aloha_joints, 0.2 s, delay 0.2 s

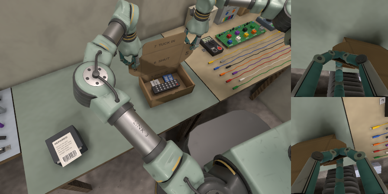R joints 113 18 -109 70 -97 102 -30, 591 -105 193, 2 3 -100, -69 -72 -4, 0, tips 0 -7 145, 7 2 146, -8 6 146. L joints 112 29 -108 73 -102 105 -37, 590 196 192, 2 -4 -100, 70 -71 4, 0, tips 0 7 146, 7 -2 146, -8 -6 147. Torso joints 261. Base. Camera 88 348 763, 48 -21 -85, -39 -92 1
[1.961, 0.503, -1.887, 1.282, -1.775, 1.833, -0.649, 0.00, 0.000, 0.007, 0.146, 0.007, -0.002, 0.146, -0.008, -0.006, 0.147, 1.970, 0.309, -1.909, 1.221, -1.692, 1.778, -0.525, 0.00, 0.000, -0.007, 0.145, 0.007, 0.002, 0.146, -0.008, 0.006, 0.146, 0.261, 0.000, 0.000, 0.000]

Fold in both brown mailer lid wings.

[1.944, 0.571, -1.822, 1.407, -1.783, 1.796, -0.230, 0.00, 0.000, -0.004, 0.139, -0.008, 0.004, 0.137, 0.008, 0.006, 0.136, 1.959, 0.380, -1.847, 1.363, -1.703, 1.718, -0.074, 0.00, 0.000, 0.003, 0.140, -0.008, -0.003, 0.136, 0.007, -0.006, 0.136, 0.261, 0.000, 0.000, 0.000]
